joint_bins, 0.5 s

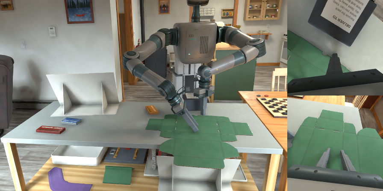R joints 73 43 -93 77 -70 46 -53, 718 -211 839, 19 56 -81, 95 -31 1, 43. L joints 84 1 -109 89 85 -71 116, 532 -99 832, -1 0 -100, -46 89 1, 0. Torso joints 742. Base. Camera 1792 -594 1401, -94 10 -32, 12 99 -4

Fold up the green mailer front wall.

128 128 128 128 128 128 128 85 137 129 137 127 138 119 123 0 128 128 128 128
